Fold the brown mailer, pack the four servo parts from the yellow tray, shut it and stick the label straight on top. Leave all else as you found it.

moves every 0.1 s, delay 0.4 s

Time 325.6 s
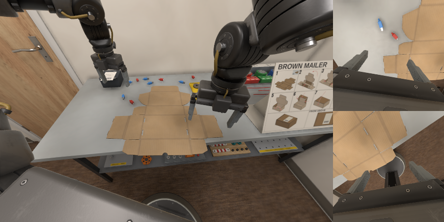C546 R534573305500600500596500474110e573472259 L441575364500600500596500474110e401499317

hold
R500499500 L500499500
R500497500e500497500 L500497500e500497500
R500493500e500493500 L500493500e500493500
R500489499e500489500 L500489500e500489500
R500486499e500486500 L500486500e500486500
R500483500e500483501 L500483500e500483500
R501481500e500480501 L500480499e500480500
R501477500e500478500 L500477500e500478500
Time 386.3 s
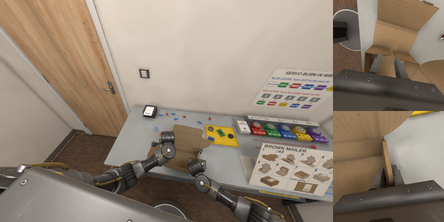C546 R556709326530583547595480475024e587644246 L502696332500600500524500597034e453644284

hold
R499510503500499505510
R498503504498500511507
R498496506497501515500
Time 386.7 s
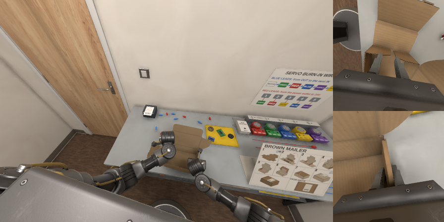C546 R556709326529584546595480475023e586644246 L502695332500600500524500597034e453644284

R498490506498502514470 L500499502
R499490503499501509500 L500486500
R500495500500500504500 L498475499501502501500
R500500501501500501500 L487482501505512504500
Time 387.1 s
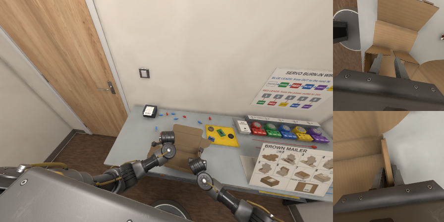C546 R555709325521588543596489475031e583646238 L502695332500600500524500597034e452644283

R500505501 L475497503509522508482
L468505505511528511500e462497509
L468505508512529511500
L468504512513529511500
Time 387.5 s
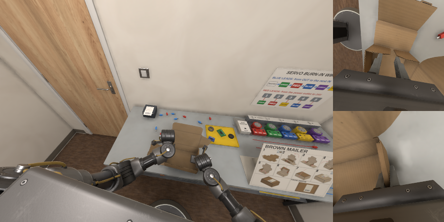C546 R554707326511591540597500474009e579648233 L501689332499600501527499596034e446643289

L469504514513529511500
L470503519513529511500
L471503522512529510500
L472502525512528509500
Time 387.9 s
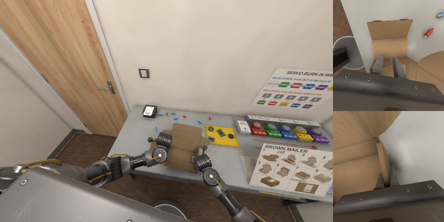C546 R554708326511591541597500474009e579648233 L488690334488597520562491578016e430641292

L473501526511527508500
L475501525509525507500
L477501522507524507500
L480503519504522506500
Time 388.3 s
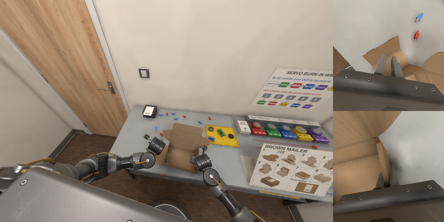C546 R554708326511591541597500474009e579648233 L476691342487589543589492544016e414639291

L484507514501520505500
L490511507497517503500
L494514501494516502500
L500518494491515500500
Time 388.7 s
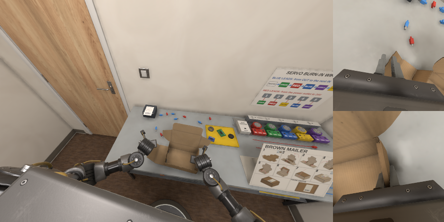C546 R554708326511591541597500474009e579648233 L468692351495583555599497513016e407641281

L504519489490513499500
L504513491494508499500
L502505496
hold
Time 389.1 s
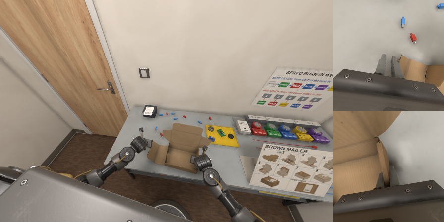C546 R554708326511591541597500474009e579648233 L463696355505585553599503486016e408645268

L500500500499500500500
hold
hold
hold
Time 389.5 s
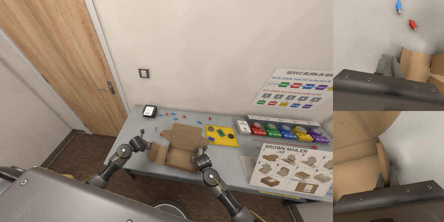C546 R554708326511591541597500474009e579648233 L464701352512589544596500474016e414647264

hold
R500499499 L501499500
R500499498
hold
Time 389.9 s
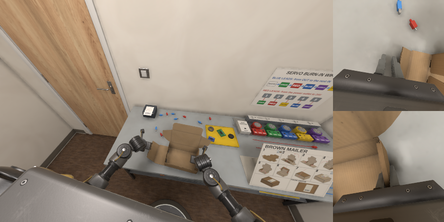C546 R554708326511591541597500474009e579648233 L464701352512589544596500474016e415647264

R500500499
hold
hold
L507501501500500500522
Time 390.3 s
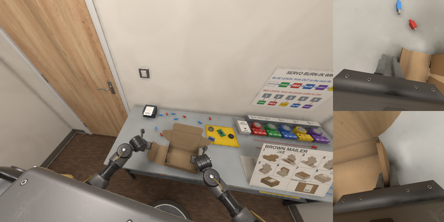C546 R555708326511591541597500474009e580648233 L464701352512589544596500474016e415647264

L516500502500500500540
L523492499500500500540
L526486495500500500540
L526487493500500500540
L521495494500500500531
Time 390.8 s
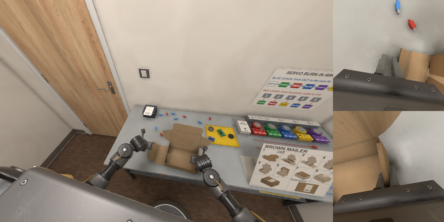C546 R555708325512591541596500474009e580648233 L467701353512589544596500474020e417647266

L506510498
L490525503
L484534504e488496504
L488533502e491497505
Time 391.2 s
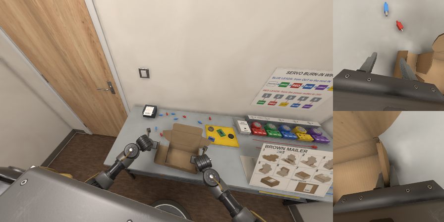C546 R555708326512591541596499474009e580648233 L477696351512589544596500474077e419648268

L493525501e496498504
L498516500500500501500e500500501
L501509498500500501500
L503503499
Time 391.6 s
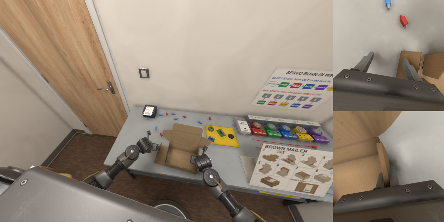C546 R555708326512591541597499474009e580648233 L473706352512589544596500474079e417647269

L503496499
L503490498500499500500
L503485496499494497500
L505482492498487493500
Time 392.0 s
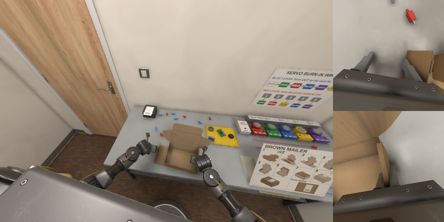C546 R555708325512591541597499474009e580648233 L472711352512589544597500474079e416646270

L509479489498483491500
L514478487498482491500
L520480487498483491500
L524483486498484491500
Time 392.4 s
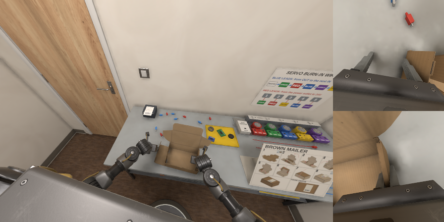C546 R555708325512591541597499474009e580648233 L472706351511589544598496483079e417647267

L522489488498488491500
L519495490497491492500
L516499492497493492500
L515500493497494493500
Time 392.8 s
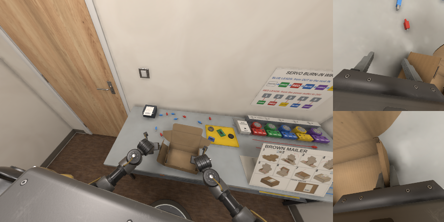C546 R555708325513591540596498474009e580648233 L479698346512589544598483508079e421649263

L510501495498497496500
hold
hold
hold
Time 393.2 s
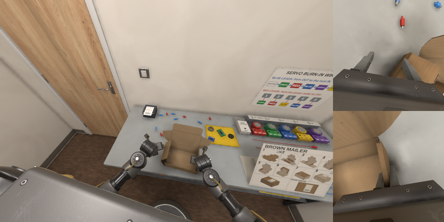C546 R555708325513591540596498473009e580648234 L485696343517589543594472520079e428650258

L507499495498500497500
L515497492497499494500
L519496491498499495500
L520497494500500498485
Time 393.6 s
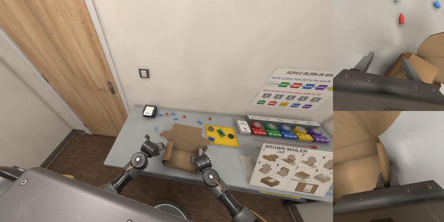C546 R555708325513591540596498474009e580648233 L486696342518589543593471521080e429650257

L522501499
L526504501500501500480
L529504498
L531503493499503500496
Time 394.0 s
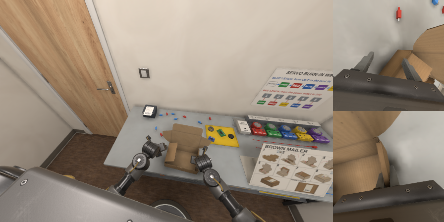C546 R555708325511591541597500474009e579648232 L492695340522588541591466523078e433651255

L527505491500506503500
L516509495501507506500
L507508499501507508500
L504509498501507509494
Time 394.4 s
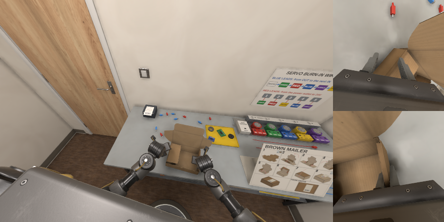C546 R557709325513591540596499473009e581648232 L500695341522588543591465524050e435650260

L503512498502507509500
L501516498502507510500
L500519497501508511500
L499522497500508512494
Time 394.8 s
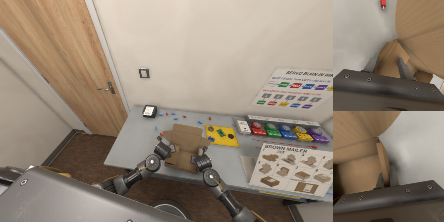C546 R555708326512591541597499474009e580648234 L506695339520588543594471516047e435650267

L498526497500508512500
L496529497500508513500
R500501502500500500500 L500501502499500500500
L500502502498498499500
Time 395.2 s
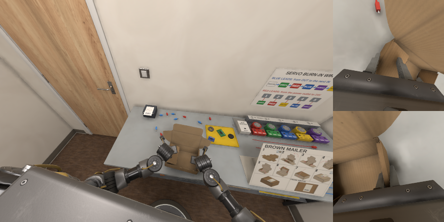C546 R555709326512591541596499473009e580648234 L507695340516587547598479506044e432648277

L502502503499499500500
hold
hold
R500500500 L499502500496497497505
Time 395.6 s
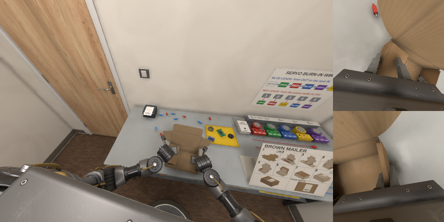C546 R555709325511591541596500474009e579648233 L507694340516585550598480503041e430646279

L496501501492493493500
L494500501490491490500
L493499502492491490500
L495500501495494494500
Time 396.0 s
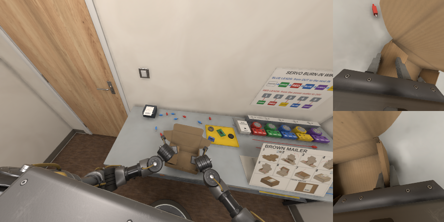C546 R555709325512591541596500474009e579648233 L507694340516586548598480504043e431647278

hold
hold
hold
hold
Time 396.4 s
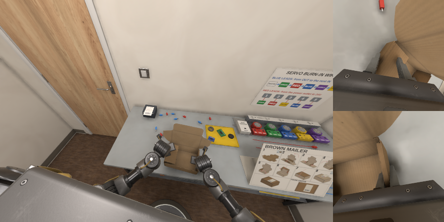C546 R555709326512591541596500473009e579648233 L505694341522589540594469517046e438650264

hold
L502503496503503505500
L503507492505506510500
L502511494506509513500
L502513499505510513500
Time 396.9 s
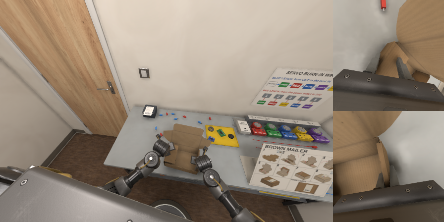C546 R555709325512591541596500473009e579648233 L505694341522589540593469518046e438650264

L502513501504510511500
L501512501502509509494
L499511501502509509500
L497511502504509510487
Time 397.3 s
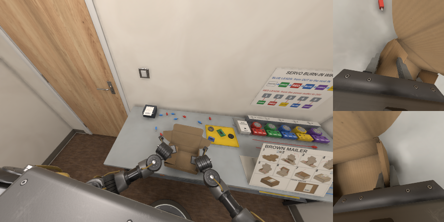C546 R555709325511591541597500474009e580648233 L506697339513588545598482507046e432647277

L495512502505509511500
L495512503505510512490
L494510504505511514492
L496509504505512513500
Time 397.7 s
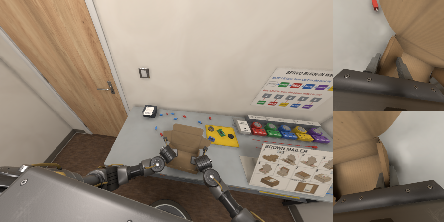C546 R555709325511591541596500474009e579648233 L506702339508588547600494495044e432645282

L494506504504508509500
L493504504503503505500
L494501502502500502500
hold
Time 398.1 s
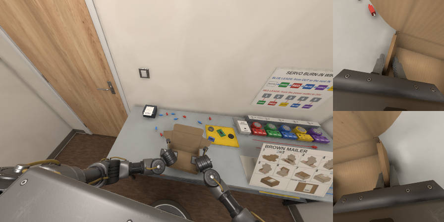C546 R555709325512591541596500474009e579648233 L504706340499584554597514479025e433641292

hold
L498500501500499501494
hold
L499500500500500500500
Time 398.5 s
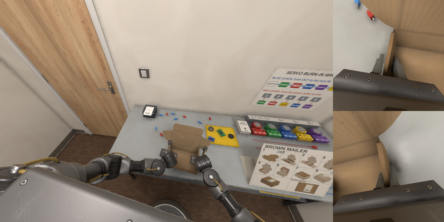C546 R555709325511591541596500474009e579648233 L502707341498582558594521474026e433640294

hold
L498501501
L497506501
L497511501
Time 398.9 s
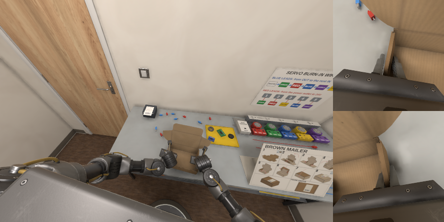C546 R554709326511591541596500474009e579648233 L502707341497582558594521474022e433640294

L496515501
L496518501
L496518501
hold
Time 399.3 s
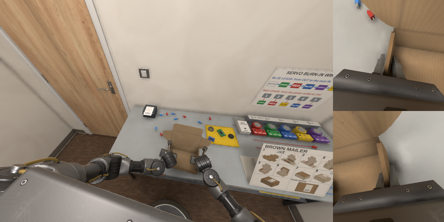C546 R555709326512591541596500474009e579648233 L502708341498582558594520474021e433640294

hold
hold
L497504502
L498494501
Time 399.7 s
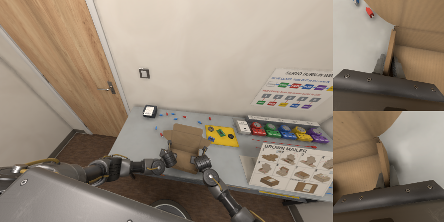C546 R555709326512591541596499473009e579648235 L502709342498583556594520474022e433641293

L498493501
L499496502
L498503501
L498509501502500500500
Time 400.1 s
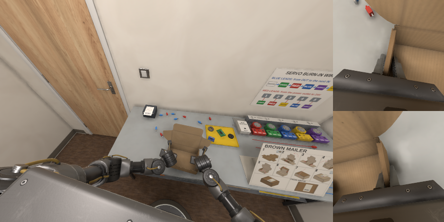C546 R555709326512591541596500473009e579648233 L502709341497584555594520474022e433641293

L497514502
L496517501e503501498
L496517502
L495516502
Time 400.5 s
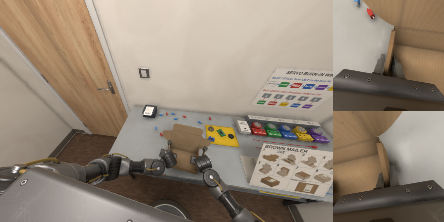C546 R555709326512590541596499474009e579648233 L502708341498582557594521474022e433641293

hold
hold
hold
hold
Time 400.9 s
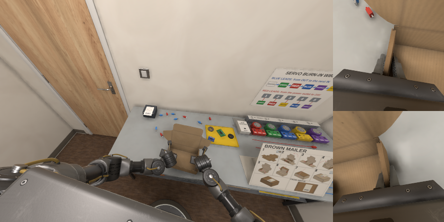C546 R555709326512591541596499473009e579648234 L502709342498583555594520473022e433641293

hold
hold
hold
L500502502497499495523
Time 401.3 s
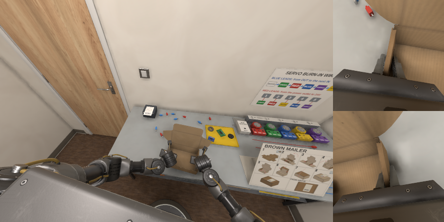C546 R555709326512591541596499473009e579648234 L502709342498584555594520473022e433641293

R502500501500500500532 L504488501491498490500
R502500501 L505470503490499487500
L504460502492500489500
L500471501496500494500
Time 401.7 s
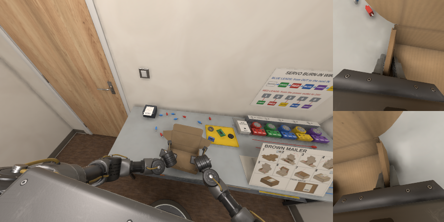C546 R555709326512591541596499473009e579648234 L502709341498584554594520473022e432642291

hold
hold
hold
hold
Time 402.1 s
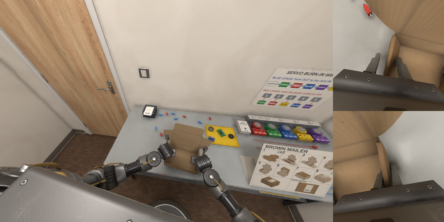C546 R555709325512591541596500473031e580648233 L504698341510591541596501473045e431646278

hold
hold
R492500503500501500500 L507507501502501500500
R485499506500502500500 L512514502505502501495
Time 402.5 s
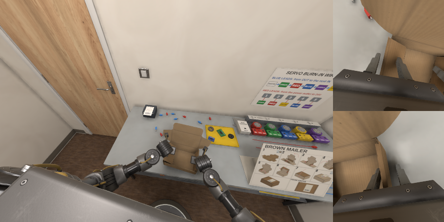C546 R555709325512591541596500473041e579648233 L503697341511591541596501473045e431647278

R487500506 L508518503506501503500
R495500503 L499516503506501505488
L495514501506501507500
R500500499500500501497 L493512501506501508491
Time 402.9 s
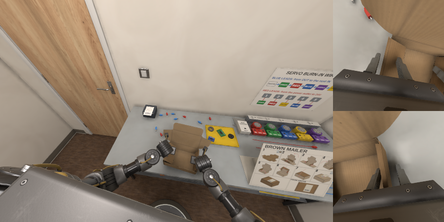C546 R554709326512591541596500473041e579648234 L504698341511590542596501473045e431646280

R500500500500500500496 L492511501505500507492
R500498499499500500509 L491511502505500506500
R502484494 L491511502504499505500
R502468488
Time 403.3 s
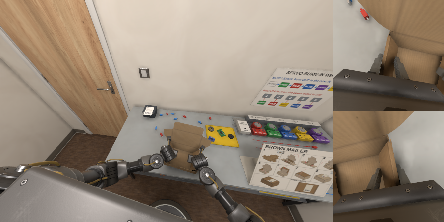C546 R551709327513591541596500471041e577648236 L506704342506587550595509471034e431643288

R505458486
R507459488501499500500
R507471490508495501500
R506485492515491502500
